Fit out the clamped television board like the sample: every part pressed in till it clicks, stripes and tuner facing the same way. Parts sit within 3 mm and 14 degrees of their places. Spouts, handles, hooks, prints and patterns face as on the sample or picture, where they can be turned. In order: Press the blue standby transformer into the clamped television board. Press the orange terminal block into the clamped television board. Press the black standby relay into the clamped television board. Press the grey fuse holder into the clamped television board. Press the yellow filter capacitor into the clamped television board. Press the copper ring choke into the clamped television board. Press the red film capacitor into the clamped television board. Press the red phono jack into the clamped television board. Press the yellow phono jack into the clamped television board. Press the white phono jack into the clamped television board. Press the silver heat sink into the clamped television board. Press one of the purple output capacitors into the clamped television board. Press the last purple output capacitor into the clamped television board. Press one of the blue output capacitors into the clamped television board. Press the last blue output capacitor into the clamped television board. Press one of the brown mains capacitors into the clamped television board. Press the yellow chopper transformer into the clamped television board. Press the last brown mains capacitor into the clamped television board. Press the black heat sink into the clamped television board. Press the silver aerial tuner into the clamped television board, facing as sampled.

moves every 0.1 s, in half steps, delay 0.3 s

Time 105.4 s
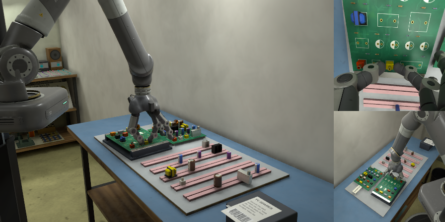C516 R477610549501600500583500556015t500480674i530595676m500519677r470595676e432453538

R528476433500540500500t500497501i500519488r500517490
R538488416500554500500i500514490r500515490
R542496408500564500500t500498501i500510492r500511492
R543500406500566500500i500512490r500509493
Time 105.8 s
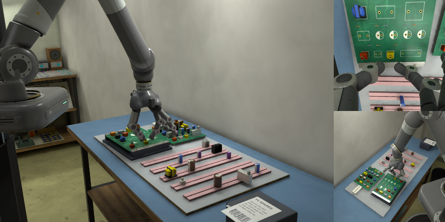C516 R480604541501600500591500541019t500478675i530613667m500520678r470609668e430450534

R541500405500566500500i500508493m500501501r500507495e529512485
R541500405499566498500i500505496e530514489
R541500406499564498500i500503497m500501500r500502498e531516487
R541502405499564498500i500503497
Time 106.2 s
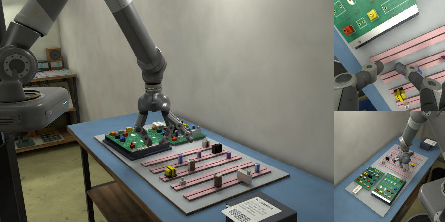C516 R489604521500600500600500492021t500476676i530622659m500521678r470623659e436452529

R543500406499566498500r500501499
R541500406499566498500r500503497
R540502409498562499500r500503497
R536508418498554501500r500504496
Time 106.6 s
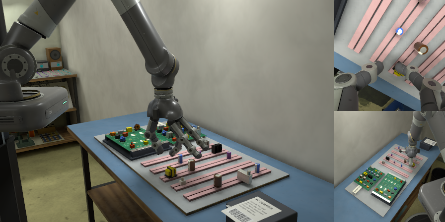C516 R499604500501600500583499444022t500476676i530625657m500522678r470621660e443456525

R531514430500542500500r500503497
R520520454499524498500
R510520476499510498500
R503516495r500503497
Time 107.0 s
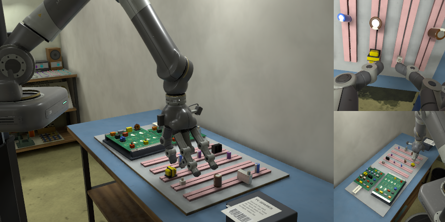C516 R507605482500600499553499415022t500476676i530625657m500522678r470621661e452464522

R500512500
R500506500r500503497
Rr500503497
Rr500503497
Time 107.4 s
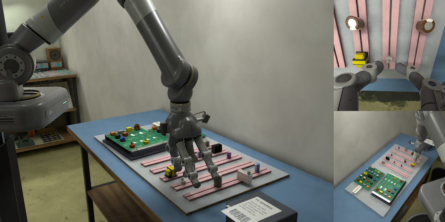C516 R508609479501600499549499413022t500476676i530625657m500522678r470619662e456467520

Rr500503497
R500500500500502500500
R498508501498510501500
R498518501498518501500
R500524500500514500500r500506495
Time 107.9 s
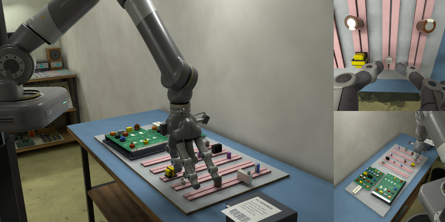C516 R508609479501600499549499413022t500476676i530625657m500522678r470616664e456467520

R499524498
R500520500
R501514502r500505496
R500508500r500505496
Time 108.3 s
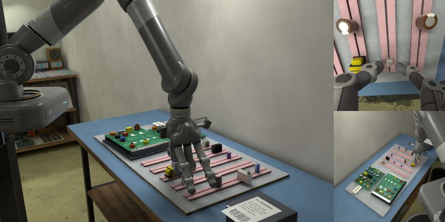C516 R508614479500600498541498409022t500476676i530625657m500522678r470617663e458470521

R499504498r500505496
Rr500504496
hold
Rr500503497
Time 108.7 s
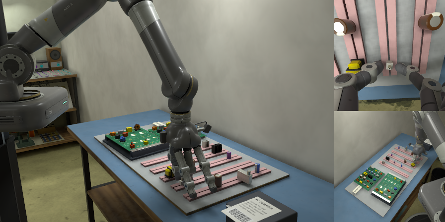C516 R508616479500600498541498409022t500476676i530625657m500522678r470622659e459471521

hold
Rt500504500m500496500r500503497
Rt500505500r500503497
Rt500505500m500495500
Rt500505500m500495500
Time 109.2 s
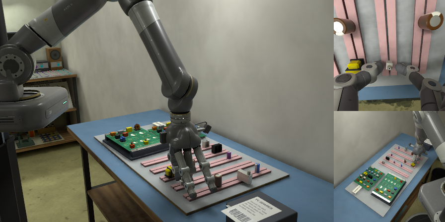C516 R508616479500600498541498409021t500477676i530625657m500521678r470622660e459471521

Rt500505500m500495500
Rt500505500m500495500
Rt500503499i500499501m500495498r500503497
Rt500506497i500493506m500490495r500499500
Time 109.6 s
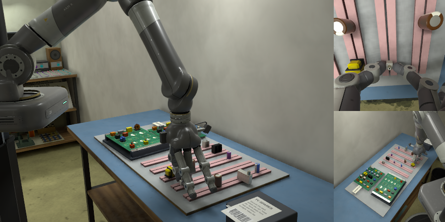C516 R508616479500600498541498409010t500483676i530625657m500516678r470621660e459471521

Rt500509495m500485493r500496504
R500498500t500509496i500492506m500486494r500494505
R500494500t500510496i500492506r500494504
R498480501i500492506r500494504
R497466503i500492505r500495504
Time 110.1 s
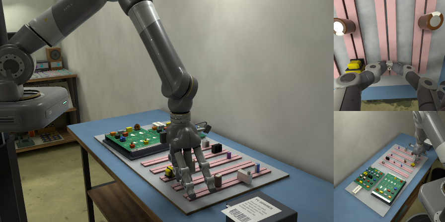C516 R508616479500600498541498409008t500483676i530619662m500515677r470616664e459471521

R489444518500498500500i500492505r500493504
R480432539500496500500i500492505
R464446563500494500500i500492505e440454543
R452470583500494500500i500492505r500495503
